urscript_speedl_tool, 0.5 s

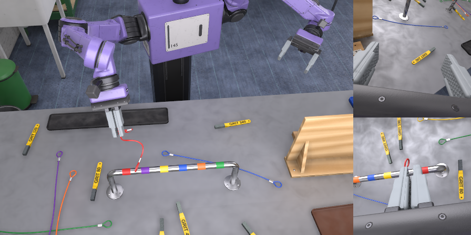R -165 662 523, 17 82 -54, -99 13 -11, 7. L 418 728 888, -56 39 -73, -82 -14 56, 94. Camera 955, -1 76 65, 100 1 0

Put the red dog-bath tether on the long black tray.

speedl(in_tool([-0.218, 0.011, -0.041, 0.52, -0.35, 0.18]), a=5) # right
rq_move(255) # right
speedl(in_tool([0.000, 0.000, 0.000, 0.00, 0.00, 0.00]), a=5) # left
rq_move(0) # left
